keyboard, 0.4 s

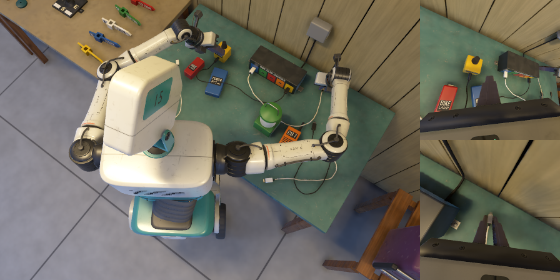R 471 1299 704, 9 94 33, 97 0 -25, 15. L 18 1181 815, 56 81 19, 82 -50 -28, 0. Base. Camera 2095, -2 94 33, 100 3 0

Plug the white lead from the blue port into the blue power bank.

R> r3 s1 x15 L> f4
